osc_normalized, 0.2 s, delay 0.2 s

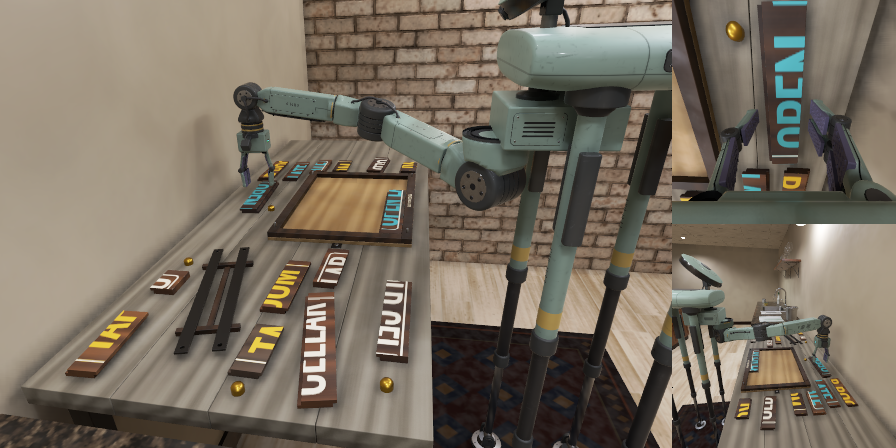R 850 -245 57, 0 0 -100, 100 5 0, 64. Base. Camera 385 924 479, 18 -89 -42, -98 -18 -4

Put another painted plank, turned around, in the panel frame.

[0.003, 0.006, -0.077, 0.000, 0.000, 0.000, -0.07, 0.000, 0.000, 0.000]
